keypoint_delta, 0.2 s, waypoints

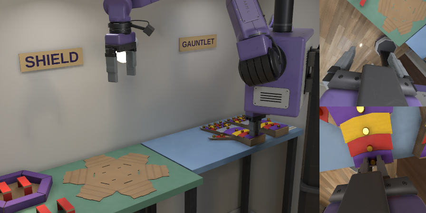R 445 636 1681, 0 100 0, 81 0 58, 23. L -115 220 1090, 0 100 0, 44 0 90, 94. Base. Camera 687, 0 28 96, 100 2 0

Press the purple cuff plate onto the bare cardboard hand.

R500488500495500497505500504 L500500500 B500500500
